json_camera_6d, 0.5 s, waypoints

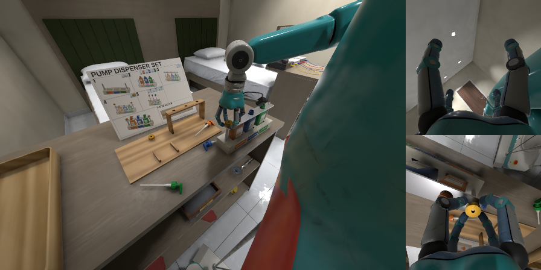R 95 -45 496, 1 75 66, -96 19 -20, 32, tips 0 -23 123, 23 0 123, 0 23 122, -23 0 122. L -185 -164 -240, 81 -35 -47, -3 78 -62, 126, tips 0 73 123, 73 0 123, 0 -73 123, -73 0 123. Base. Head -52 41. Camera 1210, 0 -75 -66
{"right": {"position": [0.095, -0.045, 0.496], "rotation": [0.271, 0.637, -0.722, -0.962, 0.188, -0.196], "gripper": 0.032, "thumb": [0.000, -0.023, 0.123], "index": [0.023, 0.000, 0.123], "middle": [0.000, 0.023, 0.122], "ring": [-0.023, 0.000, 0.122]}, "left": {"position": [-0.185, -0.164, -0.240], "rotation": [-0.580, -0.520, -0.627, -0.026, 0.781, -0.624], "gripper": 0.126, "thumb": [0.000, 0.073, 0.123], "index": [0.073, 0.000, 0.123], "middle": [0.000, -0.073, 0.123], "ring": [-0.073, 0.000, 0.123]}, "base": [0.000, 0.000, 0.000], "head": [-0.902, 0.722]}

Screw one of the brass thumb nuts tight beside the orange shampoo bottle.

{"right": {"position": [0.095, -0.047, 0.495], "rotation": [0.994, 0.061, -0.088, -0.106, 0.663, -0.741], "gripper": 0.035, "thumb": [0.000, -0.024, 0.122], "index": [0.024, 0.000, 0.123], "middle": [0.000, 0.025, 0.123], "ring": [-0.024, 0.000, 0.123]}, "left": {"position": [-0.185, -0.164, -0.240], "rotation": [-0.580, -0.520, -0.627, -0.026, 0.781, -0.623], "gripper": 0.126, "thumb": [0.000, 0.073, 0.123], "index": [0.073, 0.000, 0.123], "middle": [0.000, -0.073, 0.123], "ring": [-0.073, 0.000, 0.123]}, "base": [0.000, 0.000, 0.000], "head": [-0.900, 0.721]}
